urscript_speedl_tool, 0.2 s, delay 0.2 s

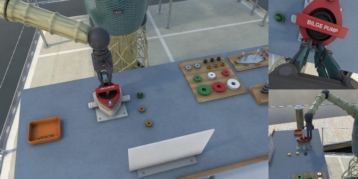R -136 766 667, 0 100 0, -97 0 -23, 19. Base. Camera 879, 0 78 62, 100 0 0

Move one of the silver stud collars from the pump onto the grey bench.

speedl(in_tool([-0.003, -0.021, -0.094, 0.00, 0.00, 0.00]), a=5)
rq_move(255)
set_base([0.000, 0.000, 0.00])
